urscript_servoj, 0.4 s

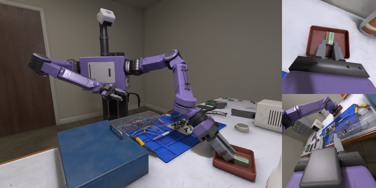R joints 98 6 61 129 -38 66 -43, 304 200 145, 39 91 -15, 69 -40 -61, 32. L joints 112 58 29 74 40 52 88, 597 639 23, 40 63 -67, 84 -54 0, 24. Torso joints 642. Camera 1009 419 294, -97 -15 -19, -15 99 -1
servoj([1.7141, 0.1075, 1.0618, 2.2473, -0.6562, 1.1583, -0.7573]) # right
rq_move(169) # right
servoj([1.9599, 1.0184, 0.5001, 1.2938, 0.6981, 0.9129, 1.5278]) # left
rq_move(189) # left
set_torso([0.642])

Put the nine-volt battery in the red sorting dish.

servoj([1.7138, 0.1074, 1.0619, 2.2463, -0.6559, 1.1572, -0.7567]) # right
servoj([1.9511, 1.0151, 0.5025, 1.2885, 0.6954, 0.9082, 1.5367]) # left
rq_move(157) # left
